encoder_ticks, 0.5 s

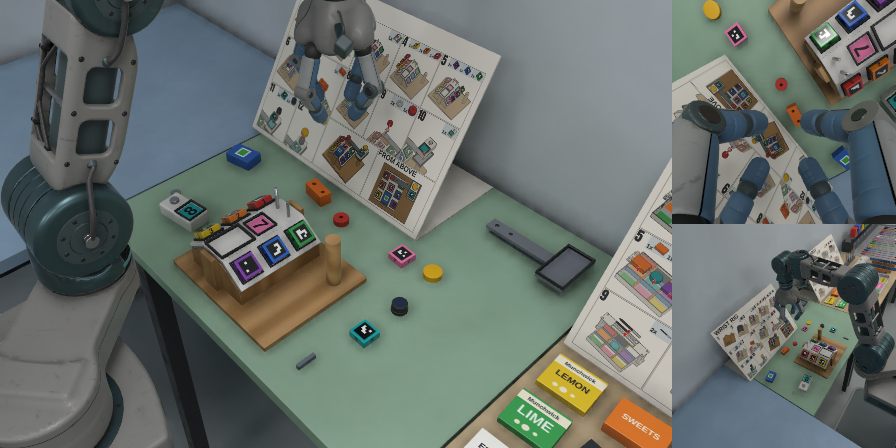R joints -42 45 15 82 -2 83 -100, 574 92 221, 0 0 -100, -15 99 0, 47, tips 0 -33 157, 33 0 158, 0 33 158, -33 0 158. Torso joints 576. Base. Camera 16 -527 747, 49 55 -67, 74 -67 -1
1569,2565,2220,2978,2023,2994,913,47,0,-33,157,33,0,158,0,33,158,-33,0,158,576,0,0,2048

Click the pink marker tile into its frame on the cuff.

1627,2653,2261,3025,2048,2906,818,47,0,-32,157,33,0,158,0,33,158,-33,0,158,575,0,0,2048
